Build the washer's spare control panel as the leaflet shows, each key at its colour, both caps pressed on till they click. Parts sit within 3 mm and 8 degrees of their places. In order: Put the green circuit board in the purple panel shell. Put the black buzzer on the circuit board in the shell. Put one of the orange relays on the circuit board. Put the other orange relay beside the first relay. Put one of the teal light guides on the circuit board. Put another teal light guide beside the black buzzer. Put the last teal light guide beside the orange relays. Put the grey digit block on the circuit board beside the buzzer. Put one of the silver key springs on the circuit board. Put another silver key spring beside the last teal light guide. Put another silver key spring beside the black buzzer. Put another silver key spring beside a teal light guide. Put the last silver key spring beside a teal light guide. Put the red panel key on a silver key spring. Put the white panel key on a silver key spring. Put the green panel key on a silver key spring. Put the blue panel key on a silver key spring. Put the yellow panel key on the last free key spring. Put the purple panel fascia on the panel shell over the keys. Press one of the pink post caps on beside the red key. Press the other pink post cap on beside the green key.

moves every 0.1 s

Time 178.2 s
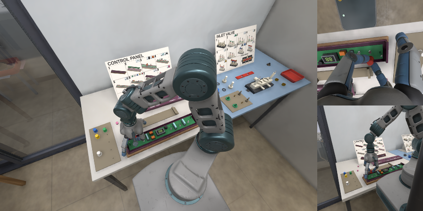C553 R471668326500600500411500545013t500484657i597500656m500517657r402500656e524555314 E477552

hold
hold
hold
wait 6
R501501499
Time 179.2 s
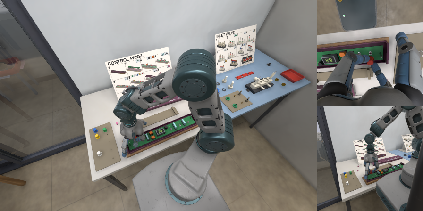C553 R472669326500600500411500545013t500484657i597500656m500517657r402500656e524555314 E477552

R501502497
R501502495
R501502495
R501502495
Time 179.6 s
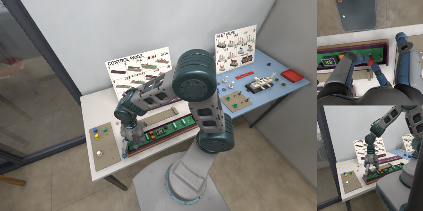C553 R472670324500600500411500545013t500484657i597500656m500517657r402500656e524555313 E477552

R501503495
R501504497
R501505499
R500506500
